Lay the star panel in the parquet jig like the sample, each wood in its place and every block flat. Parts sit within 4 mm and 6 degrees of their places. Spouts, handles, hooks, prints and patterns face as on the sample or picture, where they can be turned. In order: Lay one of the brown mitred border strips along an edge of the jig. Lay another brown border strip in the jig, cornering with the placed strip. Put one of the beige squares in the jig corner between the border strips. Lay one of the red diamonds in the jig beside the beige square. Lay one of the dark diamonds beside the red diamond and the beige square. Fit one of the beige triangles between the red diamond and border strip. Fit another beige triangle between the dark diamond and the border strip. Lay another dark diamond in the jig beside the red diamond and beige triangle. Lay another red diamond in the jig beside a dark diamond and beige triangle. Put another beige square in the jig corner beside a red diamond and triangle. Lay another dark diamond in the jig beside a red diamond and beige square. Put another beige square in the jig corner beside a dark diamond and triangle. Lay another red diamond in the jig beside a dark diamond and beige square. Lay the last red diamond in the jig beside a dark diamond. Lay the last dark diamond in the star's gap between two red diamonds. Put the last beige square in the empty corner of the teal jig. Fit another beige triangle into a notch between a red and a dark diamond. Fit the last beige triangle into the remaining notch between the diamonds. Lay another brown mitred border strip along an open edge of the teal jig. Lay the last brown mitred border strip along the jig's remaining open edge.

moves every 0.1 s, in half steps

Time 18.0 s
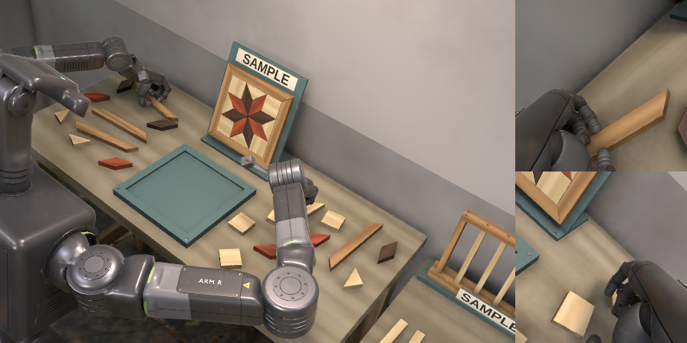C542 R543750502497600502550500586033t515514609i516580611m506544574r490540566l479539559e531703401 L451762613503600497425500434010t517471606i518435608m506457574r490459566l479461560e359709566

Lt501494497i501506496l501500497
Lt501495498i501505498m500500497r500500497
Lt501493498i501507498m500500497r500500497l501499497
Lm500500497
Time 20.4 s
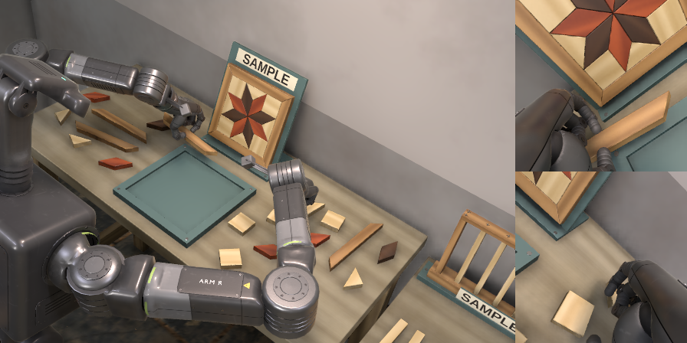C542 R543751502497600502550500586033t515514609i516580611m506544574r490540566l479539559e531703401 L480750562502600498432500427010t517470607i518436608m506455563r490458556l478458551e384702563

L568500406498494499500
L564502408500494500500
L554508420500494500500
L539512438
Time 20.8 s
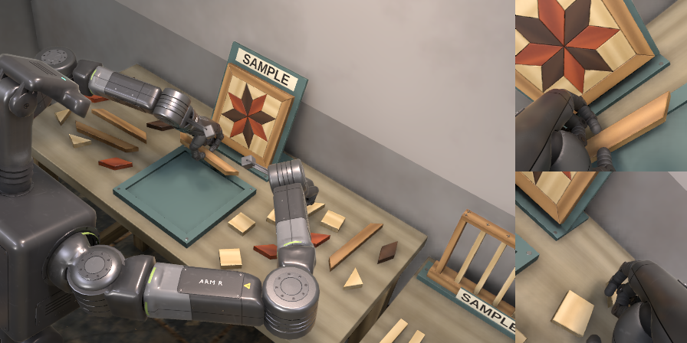C542 R543751502497600502550500586033t515514609i516580611m506544574r490540566l479539559e531703401 L493751544502600498435500424010t517470607i518436608m506455563r490458556l478458551e402703557

L522512461
L509504484
hold
hold
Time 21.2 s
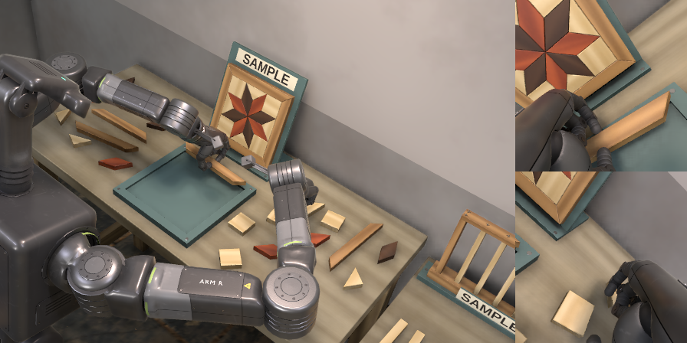C542 R543751502497600502550500586033t515514609i516580611m506544574r490540566l479539559e531703401 L496753539502600497435500424010t517470607i518436608m506455563r490458556l478458551e406704554

hold
L497500500
L496512499495498493500
L494524500492498488500
L494524500491498489500
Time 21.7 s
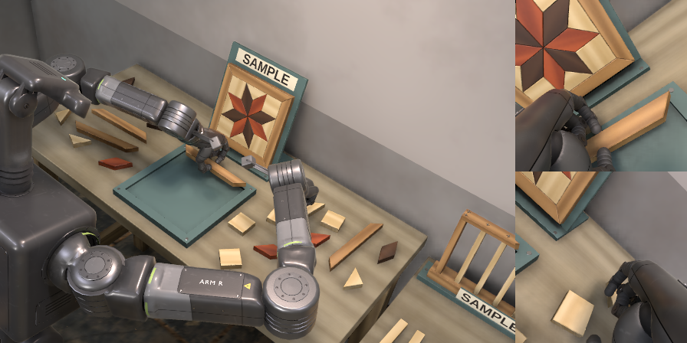C542 R543751502497600502550500586033t515514609i516580611m506544574r490540566l479539559e531703401 L496755539506600495436500423010t517470607i518436608m506455563r490458556l478458551e404707556

L496516502
L496508502
L495502506
L496498507503500500500
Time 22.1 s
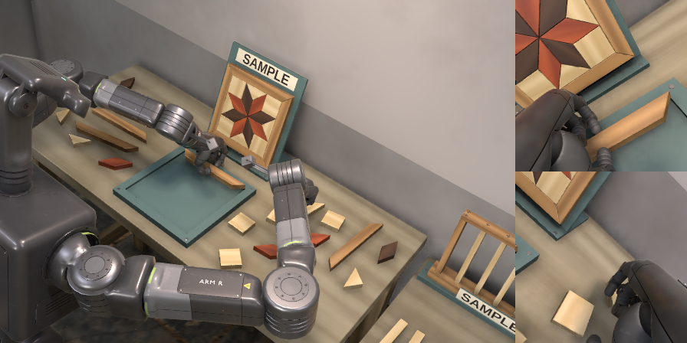C542 R543751502497600502550500586033t515514609i516580611m506544574r490540566l479539559e531703401 L496758539508599493436499423010t517470607i518436608m506455563r490458556l478458551e403709556

L498500506
L499502502503500503500
L497504500502500504500
L498504499502500504500
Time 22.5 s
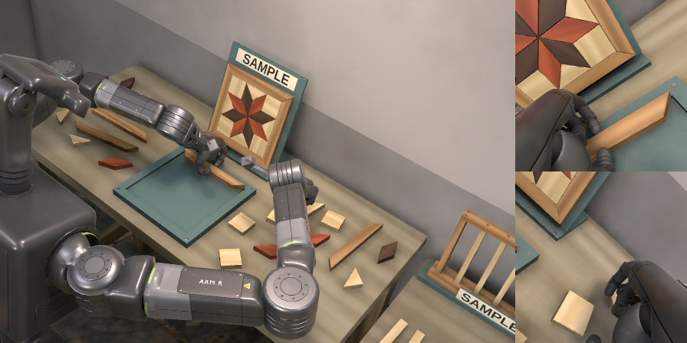C542 R543751502497600502550500586033t515514609i516580611m506544574r490540566l479539559e531703401 L496758540507600494436500423010t518470607i518436608m506455563r490458556l478458551e404709556

L498502499503500503500
hold
L497498500
hold
hold
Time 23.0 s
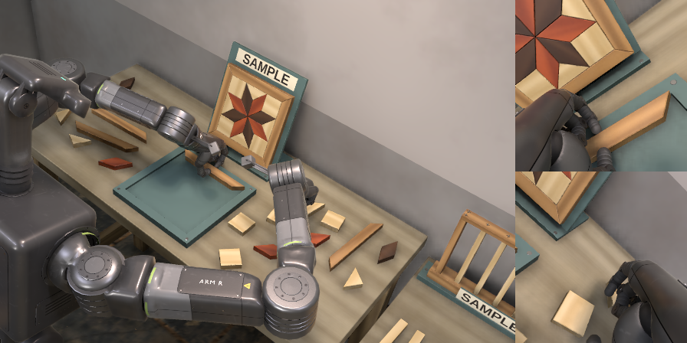C542 R543751502497600502550500586033t515514609i516580611m506544574r490540566l479539559e531703401 L496759540505600496436500423010t517470607i518436608m506455563r490458556l478458551e404709556

R496500502 Lt500494498i501506498r500499500
R489508507 Lt500498499i500502499r500499500
R481516513 L497496500t500501500i500499500r500501500
R477524518 L497492500t500502500i500498500r500501500
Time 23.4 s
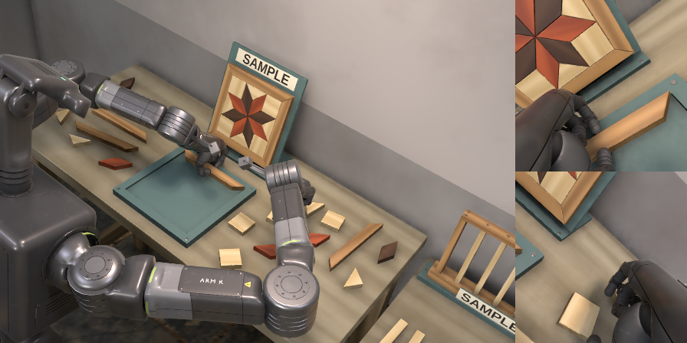C542 R541753504497600502550500586033t515514609i516580611m506544574r490540566l479539559e531704402 L496759540505600496436500423010t517471607i518436608m506455563r490458556l478458551e404709556

R479524516 L497488500t500503500i500497500
R487516510 L498480499t499505500i499495500m500501503r500501502l500501501
L494474500m500501507r500501504l501503503
L479470506500498500500m500502507l501502505
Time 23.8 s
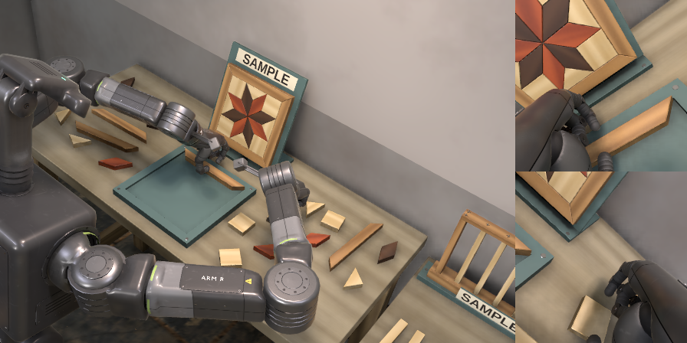C542 R539756505497600502550500586033t515514609i516580611m506544574r490540566l479539559e532705404 L496755540505600496436500423017t517475607i517431608m506457568r490460559l479461554e404707556

L459474515500496500500t500501500m500500506r500500506l500501503
L435480524500494500500m500500505l500500502
L416486531500494500500r500500504l500500502
L404492537500492500500
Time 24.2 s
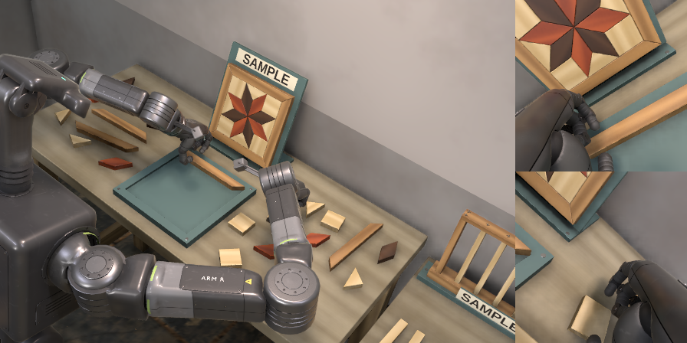C542 R539756505497600502550500586033t515514609i516580611m506544574r490540566l479539559e532705404 L483752546506600496439500421017t517476607i517430608m506457574r490460565l478461557e394706560

L400494539500492503500r500500502l501500502
L397498539500492503500
L397498539500492503500l500500502
L396498540502492501500l500500501
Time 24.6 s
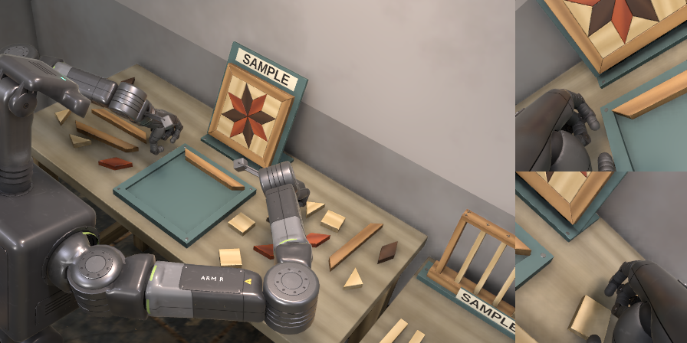C542 R539756505497600502550500586033t515514609i516580611m506544574r490540566l479539559e532705404 L463752553505600497444500417017t517476607i517430608m506457574r490460566l479461559e375707565

L398498540500492503500
L400498539500492503500
L400500539500492503500
L401500537502492501500
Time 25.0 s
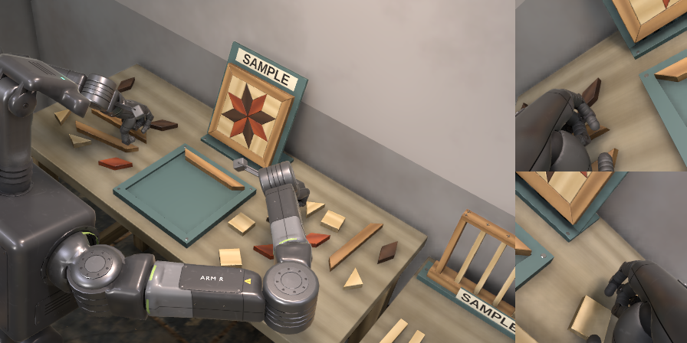C542 R539756505497600502550500586033t515514609i516580611m506544574r490540566l479539559e532705404 L444752561504600498448500414017t517476607i517430608m506457574r490460566l479461559e355708565

L405502535500492500500
L408506535500492500500
L416512531500492503500
L431526526500494503500
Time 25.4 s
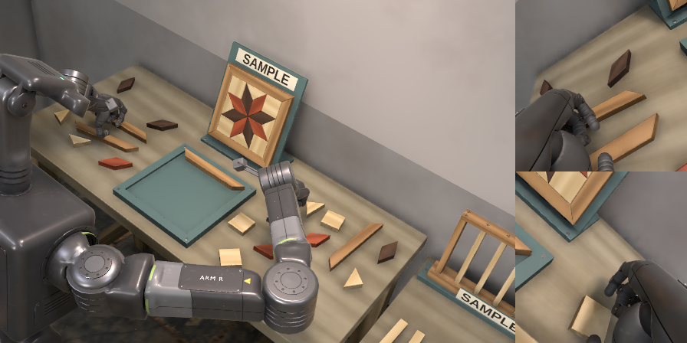C542 R539756505497600502550500586033t515514609i516580611m506544574r490540566l479539559e532705404 L426754568503600498453500412017t517476607i517430608m506457574r490460566l479461559e336710560

L451532519
L473524511500498500500
hold
hold
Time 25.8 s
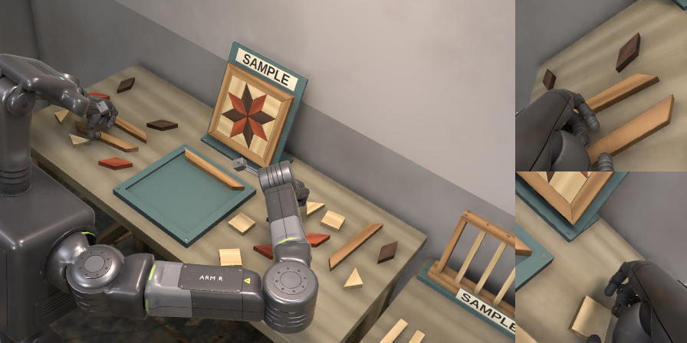C542 R539756505497600502550500586033t515514609i516580611m506544574r490540566l479539559e532705404 L421758570504600498454500411017t517476607i517430608m506457574r490460566l479461559e329712557

L500498497
L500506497
L501520498
L501524498
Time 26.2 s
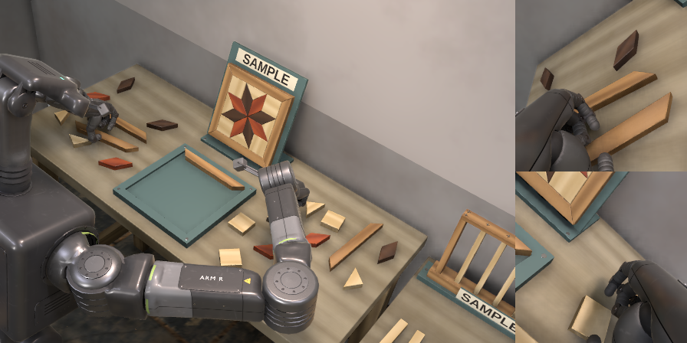C542 R539756505497600502550500586033t515514609i516580611m506544574r490540566l479539559e532705404 L422761570503600498454500411017t517476607i517430608m506457574r490460566l479461559e329712557

L501518498
hold
hold
L498498499
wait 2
Lt501497500i501504500
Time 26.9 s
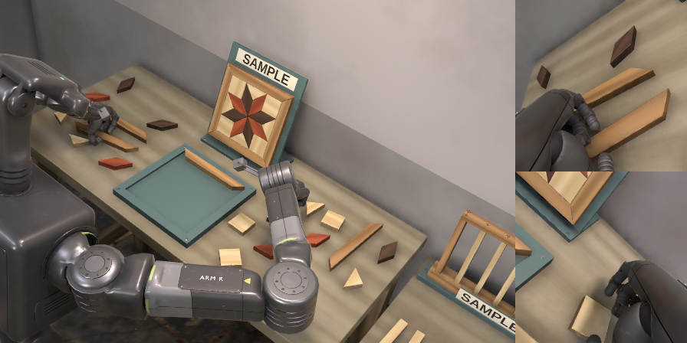C542 R539756505497600502550500586033t515514609i516580611m506544574r490540566l479539559e532705404 L422762570503600498454500411017t517476607i517430608m506457574r490460566l479461559e329713558

Lt501491500i501509500
Lt500496499i500501499
Lt500497498i500503498m500499499r500500498l500500499
Lt500502499i501503499m500499500r500500499l501500500
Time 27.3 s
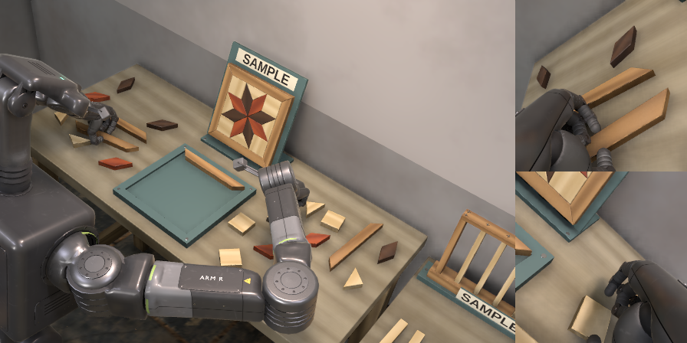C542 R539756505497600502550500586033t515514609i516580611m506544574r490540566l479539559e532705404 L422762570503600498454500411010t517471606i517434607m506457574r490460566l479461559e329713558

Lt500500499i501507498m500500498r500500498l500500499
Lt500496498i501508497m500500497r500500497l501500497
hold
Lt500493498i501508497m500500497r500500497
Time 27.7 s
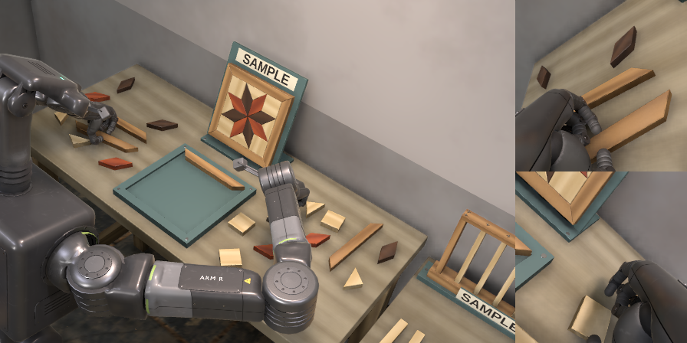C542 R539756505497600502550500586033t515514609i516580611m506544574r490540566l479539559e532705404 L422762570503600498454500411010t517471606i518437607m506456571r490460563l479461556e329713558

Lm500500497r500500497l501499498
L498494499m500500497l500499498
L498474499t501494497m500500497r500500497l500500498
L500452500m500500497l500500498
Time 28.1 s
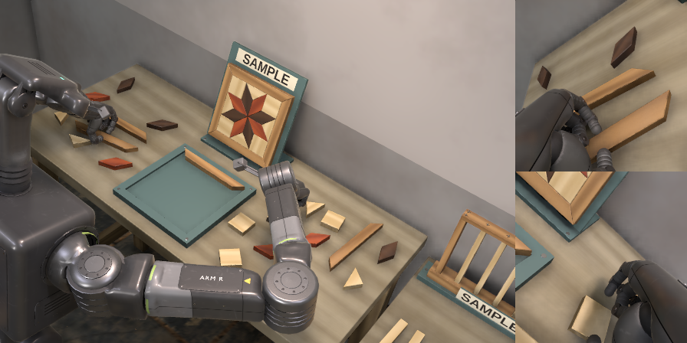C542 R539756505497600502550500586033t515514609i516580611m506544574r490540566l479539559e532705404 L422761570503600498454500411010t517471607i518437608m506456567r490460560l479460554e329713558

L504442495502494501500m500500497r500499497l500499498
L509450489502490501500
L517464483500484500500m500499498l500499499
L523476482500480500500r499499499l500499499
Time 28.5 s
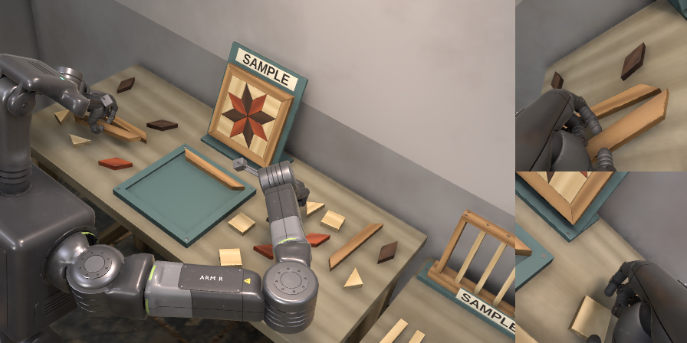C542 R539756505497600502550500586033t515514609i516580611m506544574r490540566l479539559e532705404 L423751569503600499460500408010t518471607i518437608m506456564r490459557l479459552e333710559

L526486478500476500500
L528490476500474500500
L528494476500474500500r500498499
L528496476500472500500
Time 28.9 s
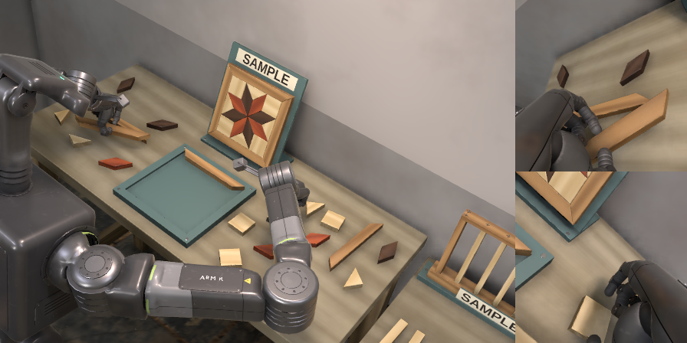C542 R539756505497600502550500586033t515514609i516580611m506544574r490540566l479539559e532705404 L429750565503600499476500403010t518471607i518437608m506455563r490458556l478458551e345710563

L529498475500472500500
L529498472500472500500
L526500475500472500500
L525498477500474500500
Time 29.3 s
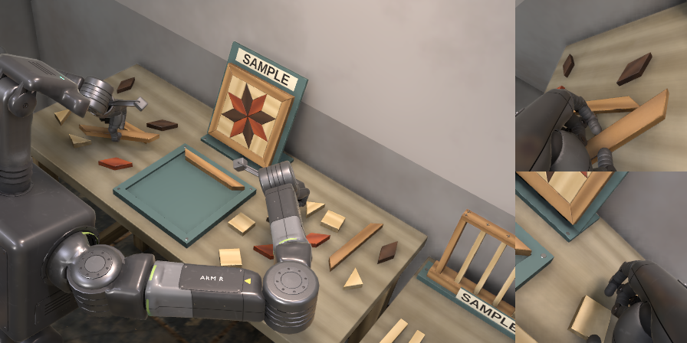C542 R539756505497600502550500586033t515514609i516580611m506544574r490540566l479539559e532705404 L435750560504600500495500400010t518471607i518437608m506455563r490457556l478458551e359710566

L526498478500474500500
L526498478500474500500
L528498476500474500500
L529498475500474500500
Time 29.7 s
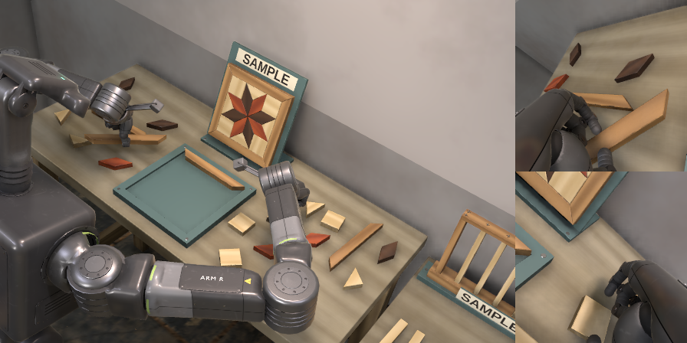C542 R539756505497600502550500586033t515514609i516580611m506544574r490540566l479539559e532705404 L440750555504600500513500401010t518471607i518437608m506455563r490457556l478458551e372709565

L529496475500470500500
L532498472500468500500
L533496470500466500500
L536498470500466500500
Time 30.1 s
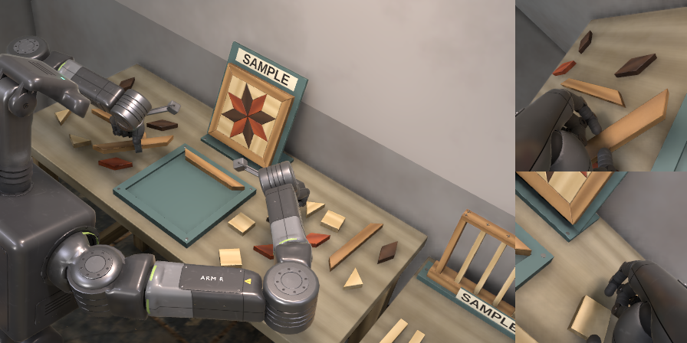C542 R539756505497600502550500586033t515514609i516580611m506544574r490540566l479539559e532705404 L447750550503600501533500406010t518471607i518437608m506455563r490457556l478458551e385699562

L537498468500464500500
L537498468500462500500
L538498467500462500500
L537498468500462500500
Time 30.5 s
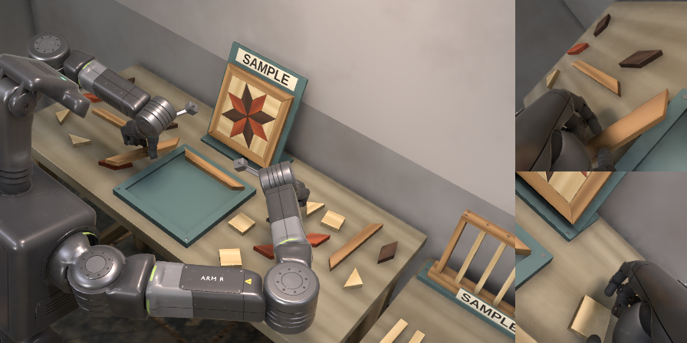C542 R539756505497600502550500586033t515514609i516580611m506544574r490540566l479539559e532705404 L455750544503600502556500417010t518471607i518437608m506455563r490457556l478458551e399693556

L537502468500464500500
L532504472500466500500
L525510477498474499500
L517512483500480497500
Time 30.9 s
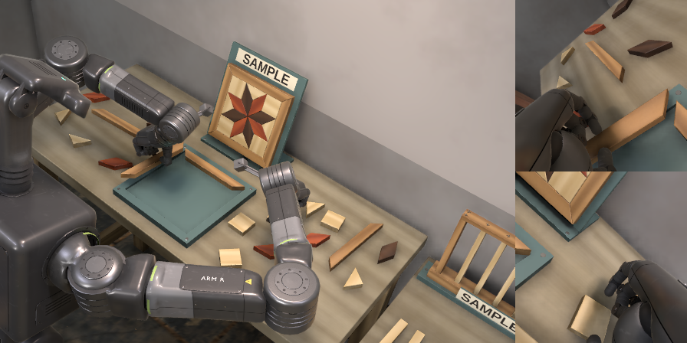C542 R539756505497600502550500586033t515514609i516580611m506544574r490540566l479539559e532705404 L462751538502600503573501432010t518471607i518437608m506455563r490457556l478458551e409691550

L509510489
L503502497500496500500
hold
hold
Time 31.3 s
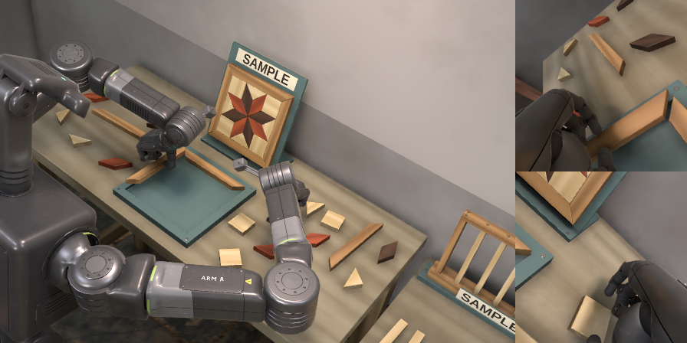C542 R539756505497600502550500586033t515514609i516580611m506544574r490540566l479539559e532705404 L463753537502600503577500436010t518471607i518437608m506455563r490457556l478458551e412692549

Le501488496
R497500497
R495502493
R494506492
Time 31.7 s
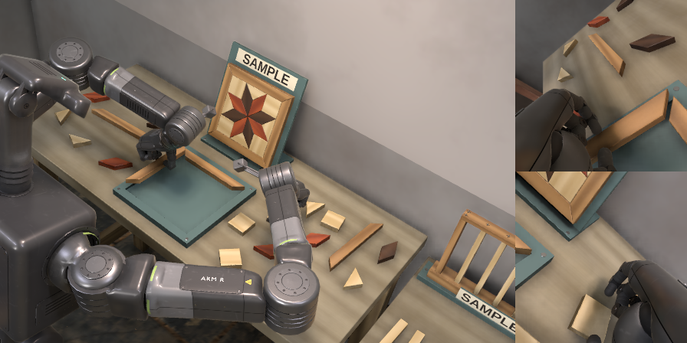C542 R539756505497600502550500586033t515514609i516580611m506544574r490540566l479539559e532705404 L463753537502600503577500436010t518471607i518437608m506455563r490457556l478458551e412690548

R492506491
R491506492
R494506492501502498500
R494506492
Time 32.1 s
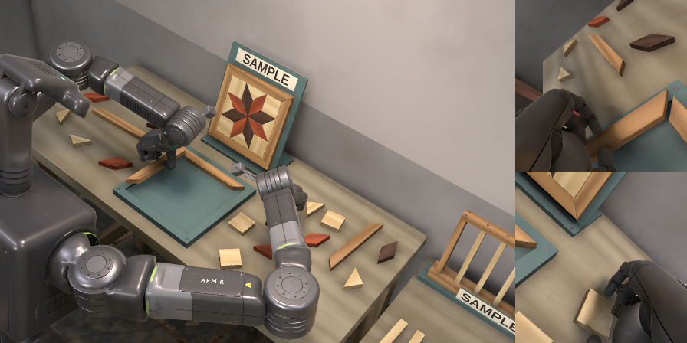C542 R538758503497600502551500586033t515514609i516580611m506544574r490540566l479539559e532706402 L463753537502600503577500436010t518471607i518437608m506455563r490457556l478458551e412690548

R494506492
R495504496
hold
R497502500
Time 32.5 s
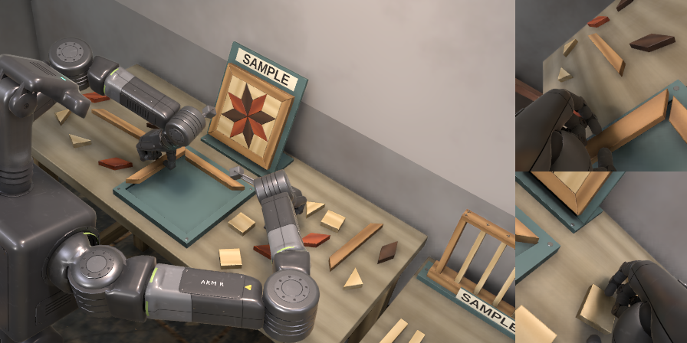C542 R538760502497600502551499586033t515514609i516580611m506544574r490540566l479539559e532706401 L463753537502600503577500436010t518471607i518437608m506455563r490457556l478458551e412690548

R497502500
R497504500
R497502500
R497498500
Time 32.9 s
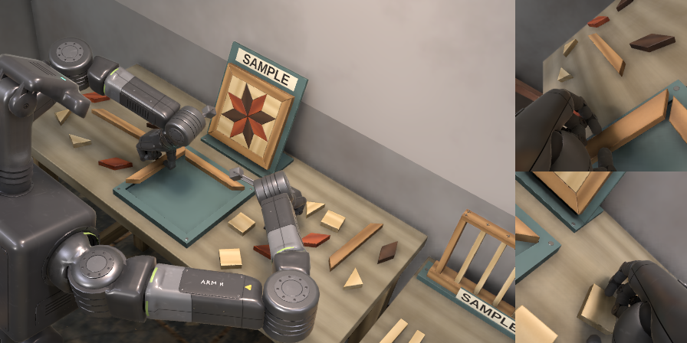C542 R537760503497600503551499586033t515514609i516580610m506544574r490540566l479539559e532707401 L463753537502600503577500436010t518471607i518437608m506455563r490457556l478458551e412690548

Ri499501500
hold
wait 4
R502496507 L497506500500502500500
R507494516497498500500 L497518500497504500500
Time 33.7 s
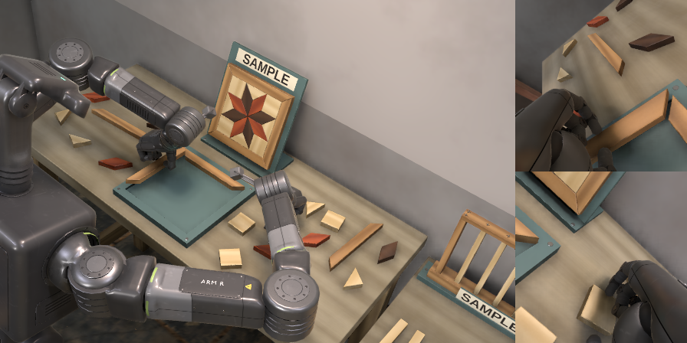C542 R538760503497600502551500586033t515514609i515580610m506544574r490540566l479539559e532707402 L463754537502600503576500435010t518471607i518437608m506455563r490457556l478458551e412690548

R509502518 L497524500497504500500
R504512511 L496520502
R499514502 L497512503500502500500
L498504506
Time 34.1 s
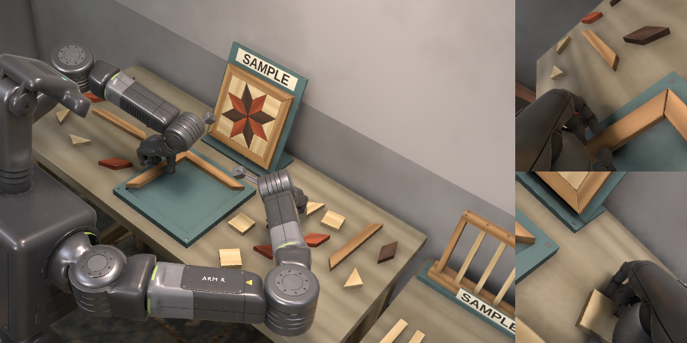C542 R539762505497600501550501587033t515514609i515580610m506544574r490540566l479539559e532707405 L463757538501600501575500434010t518471607i518437608m506455563r490457556l478458551e412693549

L498500506
L496500505501500498500
L496502502503500497500
L496504502505500497500
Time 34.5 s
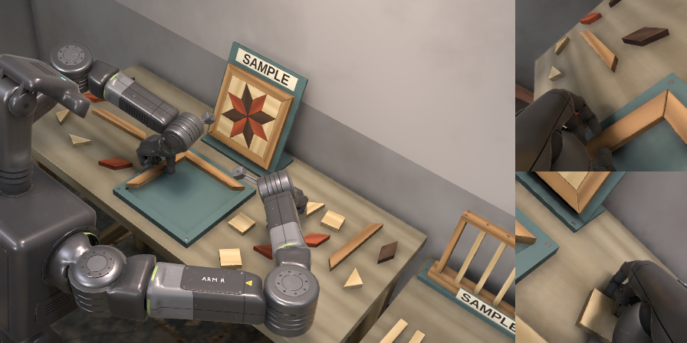C542 R539762505497600501550501586033t515514609i515580610m506544574r490540566l479539559e532707404 L463758538503600502575500434010t518471607i518437608m506455563r490457556l478458551e411693549

L497504500
L497504500503500497500
L497502500
hold
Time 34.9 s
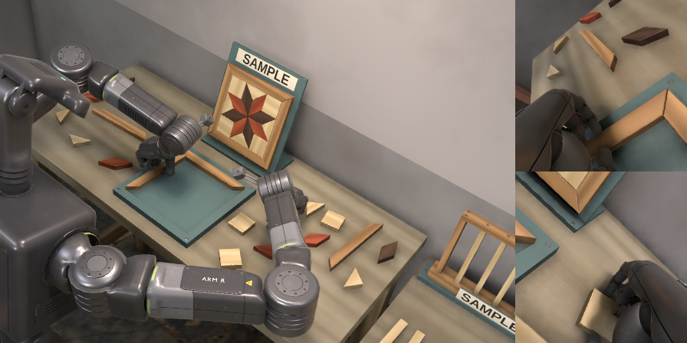C542 R539762505497600501550501586033t515514609i515580610m506544574r490540566l479539559e532707404 L463759538504600504575500433010t518471607i518437608m506455563r490457556l478458551e411694549

hold
R497498500t501504497i501496497 Lt500496498i501506498
Rt501505497i501495497 L497496500t500499500i500501500
R497498500502502501500i501495498 Lt500501500i500499500
Rt501505499i501495500 L497492500t500502500i500498500
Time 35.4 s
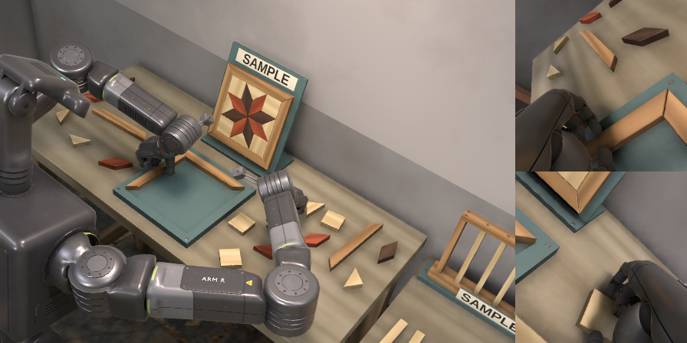C542 R539762505497600501551501586028t516517607i516576608m506544574r490540566l479539559e532707404 L463759538504600504575500434010t518471607i518437608m506455563r490457556l478458551e411693549

Rt500503499i500498499r500500499 L497488500t500503500i500497500
Rt500504499i500497499m500500498r500500497l500500498 L498480499t499506501i499493500m500501504r500502504l500500502
Rm500500497 L495476503t499508500i499491499m500502507r500501503l500501503
Rt500504499i501495499m500500497r500500497l501500497 L486472517500502500500t499506499m500502507r500502507l501503504
